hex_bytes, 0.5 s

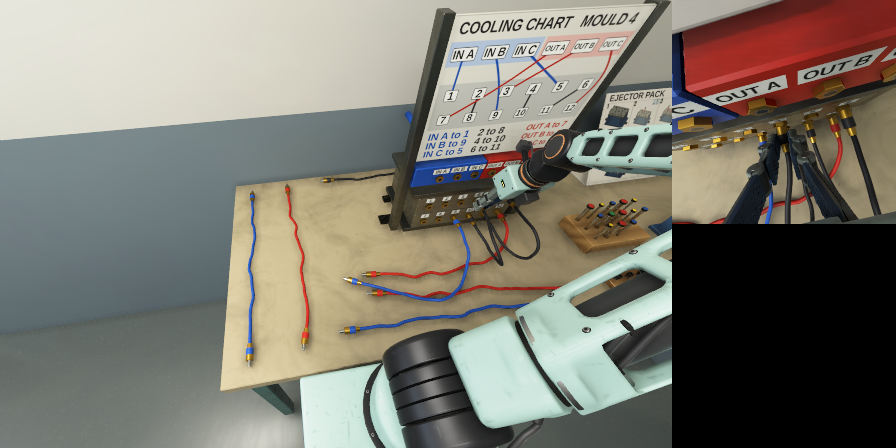R 411 564 538, -7 91 40, 98 0 17, 15. Base. Head -9 50. Camera 690, 0 77 64, 100 0 0

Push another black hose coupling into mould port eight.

7C47EC7768057E8803D14800800800800800
